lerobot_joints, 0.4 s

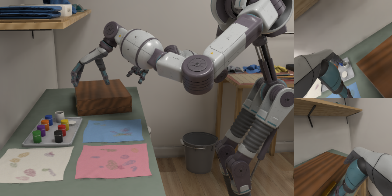R joints 15 30 -20 135 -22 -80 104, 588 -237 124, 64 23 -73, 47 -87 13, 72, tips 22 -7 153, 22 116 157, 8 54 92. L joints 73 32 -51 98 32 -84 47, 809 111 189, 0 0 -100, -100 0 0, 119, tips 22 14 152, 30 -130 154, 6 -130 154. Torso joints 498. Base. Camera 713 1601 553, -10 -95 -29, -99 11 0
{"right_j1.pos": 14.5, "right_j2.pos": 29.7, "right_j3.pos": -19.9, "right_j4.pos": 134.6, "right_j5.pos": -21.9, "right_j6.pos": -80.2, "right_j7.pos": 104.3, "right_grip.pos": 60, "right_thumb_x.pos": 21.5, "right_thumb_y.pos": -7.1, "right_thumb_z.pos": 153.3, "right_index_x.pos": 22.0, "right_index_y.pos": 116.1, "right_index_z.pos": 156.5, "right_middle_x.pos": 8.4, "right_middle_y.pos": 54.4, "right_middle_z.pos": 92.2, "left_j1.pos": 72.9, "left_j2.pos": 31.8, "left_j3.pos": -50.9, "left_j4.pos": 98.5, "left_j5.pos": 31.9, "left_j6.pos": -84.0, "left_j7.pos": 47.3, "left_grip.pos": 100, "left_thumb_x.pos": 21.5, "left_thumb_y.pos": 13.5, "left_thumb_z.pos": 151.9, "left_index_x.pos": 29.9, "left_index_y.pos": -129.6, "left_index_z.pos": 153.6, "left_middle_x.pos": 5.8, "left_middle_y.pos": -130.1, "left_middle_z.pos": 154.5, "t1.pos": 497.7, "forward.pos": 0.0, "left.pos": 0.0, "turn_left.pos": 0.0}

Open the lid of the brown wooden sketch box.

{"right_j1.pos": 13.1, "right_j2.pos": 19.1, "right_j3.pos": -22.6, "right_j4.pos": 129.6, "right_j5.pos": -36.5, "right_j6.pos": -79.2, "right_j7.pos": 115.6, "right_grip.pos": 57, "right_thumb_x.pos": 21.5, "right_thumb_y.pos": -3.0, "right_thumb_z.pos": 153.2, "right_index_x.pos": 21.1, "right_index_y.pos": 120.2, "right_index_z.pos": 154.7, "right_middle_x.pos": 8.4, "right_middle_y.pos": 54.4, "right_middle_z.pos": 93.0, "left_j1.pos": 72.9, "left_j2.pos": 31.8, "left_j3.pos": -51.0, "left_j4.pos": 98.4, "left_j5.pos": 31.9, "left_j6.pos": -84.0, "left_j7.pos": 47.3, "left_grip.pos": 100, "left_thumb_x.pos": 21.5, "left_thumb_y.pos": 13.5, "left_thumb_z.pos": 151.9, "left_index_x.pos": 29.9, "left_index_y.pos": -129.6, "left_index_z.pos": 153.6, "left_middle_x.pos": 5.8, "left_middle_y.pos": -130.1, "left_middle_z.pos": 154.5, "t1.pos": 497.6, "forward.pos": 0.0, "left.pos": 0.0, "turn_left.pos": 0.0}
